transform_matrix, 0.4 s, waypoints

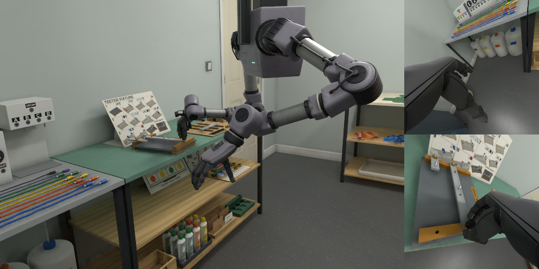R 336 -393 73, 0 0 -100, 27 -96 0, 29, tips 15 24 124, 22 69 125, 5 69 125, -11 40 65, -27 38 58. L 320 390 133, 0 0 -100, -100 0 0, 96, tips 15 12 123, 26 -105 124, 5 -106 125, -16 -106 122, -40 -102 103. Base. Camera 496 1330 541, -15 -96 -26, -99 16 -4
right matrix: 0.963 0.270 0.003 0.336 0.270 -0.963 -0.001 -0.393 0.003 0.002 -1.000 0.073; gripper: 0.029; thumb: 0.015 0.024 0.124; index: 0.022 0.069 0.125; middle: 0.005 0.069 0.125; ring: -0.011 0.040 0.065; little: -0.027 0.038 0.058
left matrix: 0.000 -1.000 0.000 0.320 -1.000 0.000 0.000 0.390 0.000 0.000 -1.000 0.133; gripper: 0.096; thumb: 0.015 0.012 0.123; index: 0.026 -0.105 0.124; middle: 0.005 -0.106 0.125; ring: -0.016 -0.106 0.122; little: -0.040 -0.102 0.103
base: 0.000 0.000 0.000

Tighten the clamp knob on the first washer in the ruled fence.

right matrix: 0.959 0.282 -0.005 0.334 0.282 -0.959 -0.003 -0.392 -0.006 0.002 -1.000 0.075; ring: -0.011 0.040 0.066; little: -0.027 0.038 0.059
left matrix: 0.000 -1.000 0.000 0.320 -1.000 0.000 -0.001 0.390 0.001 0.000 -1.000 0.133
